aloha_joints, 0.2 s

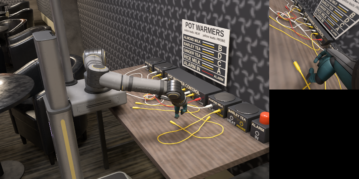R joints 111 88 78 87 -51 63 -63, 340 -335 867, -5 9 -99, 89 46 0, 11, tips 15 23 90, 15 57 92, 6 37 62. Torso joints 592. Base. Camera -272 -1313 1513, 34 85 -40, 91 -40 -7
[1.934, 1.542, 1.361, 1.514, -0.892, 1.092, -1.098, 0.14, 0.015, 0.023, 0.090, 0.015, 0.057, 0.092, 0.006, 0.037, 0.062, 0.592, 0.000, 0.000, 0.000]

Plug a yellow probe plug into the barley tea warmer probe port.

[1.970, 1.533, 1.341, 1.571, -0.906, 1.046, -1.054, 0.14, 0.015, 0.023, 0.090, 0.015, 0.057, 0.092, 0.006, 0.036, 0.061, 0.592, 0.000, 0.000, 0.000]
